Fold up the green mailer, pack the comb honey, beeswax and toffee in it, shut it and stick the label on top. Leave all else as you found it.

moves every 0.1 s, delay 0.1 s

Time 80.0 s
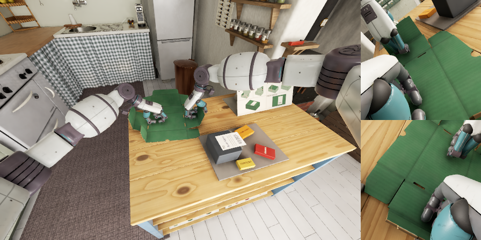C545 R528633395548588501412548496012t524534634i526579634m509554593e607535333 L467641389510600502402510486004t524460630i527424634m509446591e386590290 E487545

R479507499501500489500i499503502 Lt500505506i499496502m500499502
R477506498501500492500t500502499i499505502 Lt500505505
R481505499500500494500i499507503 Lt500505505i499498501
R489505500t500504497i499508502 Lt500505506
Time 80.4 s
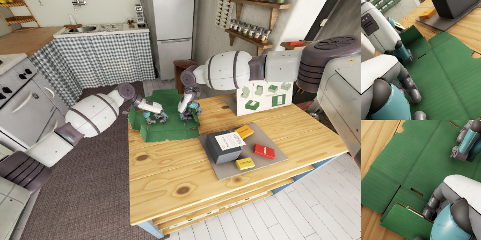C545 R522633394557582502418557497016t524530637i526578634m509555593e596534338 L467640389510600502402510486008t524461632i526421635m509445593e386590290 E487545

Ri499508502
Rt500507494i499507502
Rt500508494i499507503 Lt500505505i500501500
Rt500508494m500498500
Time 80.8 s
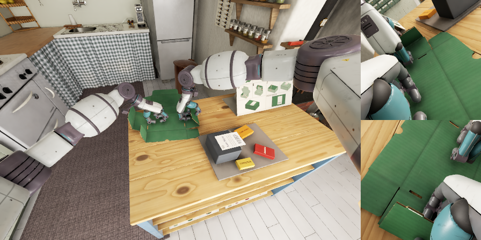C545 R521633394558582502418558497017t524530636i526581635m509556592e595534338 L467640389509600502402509486008t524461633i526420636m509445593e386589290 E487545

Rt500509493
R495506501500500499500t500510493i499506502 Lt501506505
hold
Rt500511493m500498502
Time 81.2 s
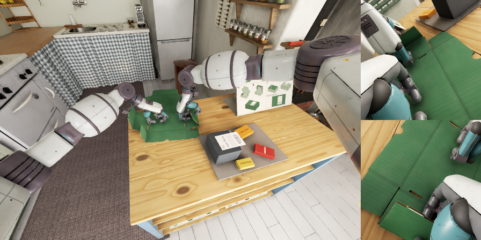C545 R521633395558582502418558497017t524531635i526581636m509555592e595533338 L467640389509600502401509486008t524461633i526421636m509445593e386589291 E487545

Rt500512492
Lt501507505
Rt500513492m500498503
Rt500514491
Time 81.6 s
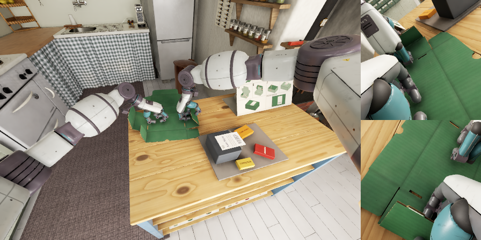C545 R521633395558582503418558497016t524531634i526581636m509555592e595533338 L467640389509600502401509486008t524462633i526421636m509445593e386589291 E487545

hold
Rm500498504
Rt499514492
hold
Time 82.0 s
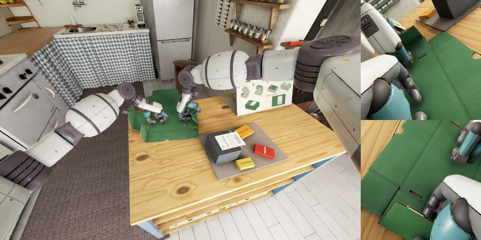C545 R521633395558582503418558497016t524532634i526582636m508555593e595533338 L467640389509600502401509486008t524462633i526421636m509445593e386589291 E487545

Lt501507504
R496505501500500500500t499514493
R506499502499500506500i498505501
R516491503499501513500i499505501e537499485
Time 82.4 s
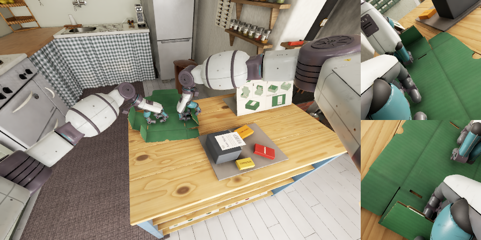C545 R522632394555584502416555496016t524533633i525585637m508554594e599534337 L468640389509600502401510486008t524462633i526421636m509445593e386589290 E487545

R521481504499501517500i500500499m500498501 Lt501508505
R519473504499500517500i501496499
R513469504498500517500t500504498i501495499 Lt501509506
R508467505498501518500t501500500m500499500 L498509499
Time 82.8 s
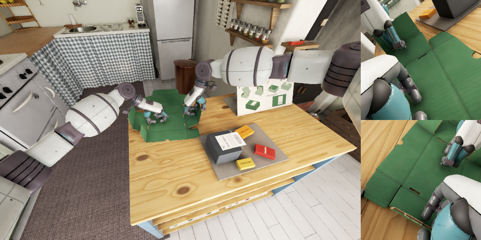C545 R529622395533594502406533496004t523544628i526583636m508553596e616534328 L468640389509600502401510486008t525461633i526421636m509445593e386589290 E487545

R504468511498501518500t501497501e524503485 L498492499e495495500
R501472519498502518500t501496503e514504491 L499475502e493487503
R494477529499504518500t500495503m500500499 L499469514t500504502
R490484536499505517500t500495503 L500477527t499495497
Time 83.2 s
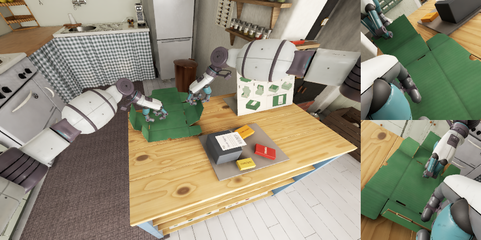C545 R528610401508600500400508499006t524540631i526582636m508552596e623536323 L468631391510599502402510486016t525470638i526421636m509445593e385585292 E487545

R489495540499504517500t500495502m500502497 L500495539t499493495
R488507540500504517500m500502498e484524508 L500509546
R489523534500504516500t500498501e484529507 L500516549
R491534527501504514500e484534506 L500514546
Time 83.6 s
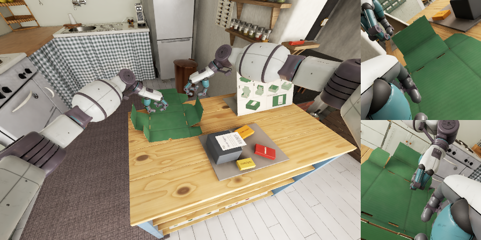C545 R523609415487599500401487504012t524535633i526582636m508554593e618543326 L468632406511599500402511486010t524463633i526421636m509445593e396582300 E487545

R498546515501502508500e487534503 L500509528
R503545507501501504500e491528500
R503531500
hold
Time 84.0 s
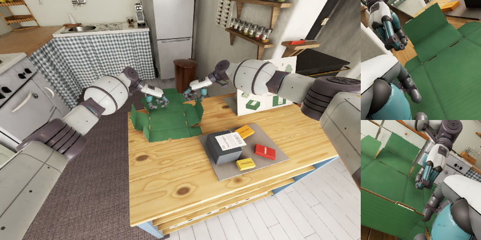C545 R522627421477597500403477506012t524535633i526582636m508554593e611557327 L468635415511599501402511486009t524463633i526421636m509445593e410577308 E487545

hold
hold
hold
hold
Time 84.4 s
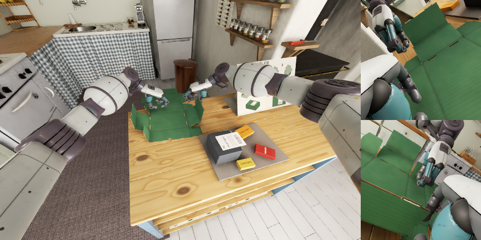C545 R522627421477597501403477506012t524535633i526582636m508554593e612557327 L468635416510599501402511486009t524463633i526421636m509445593e409577308 E487545

hold
R500500499
hold
hold
hold
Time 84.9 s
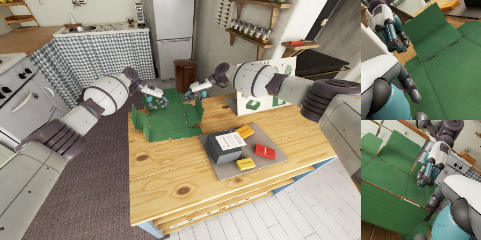C545 R522627421477597501403477506012t524535633i526582636m508554593e612557327 L468635416510599501402511486009t524463633i526421636m509445593e409577308 E487545

R500515505500498500500 L502517502500497500500t500501500i500499499
R500528509500496500500 L504530504500494500500
R499531510500496500500 L503527504
R498522510500497500500
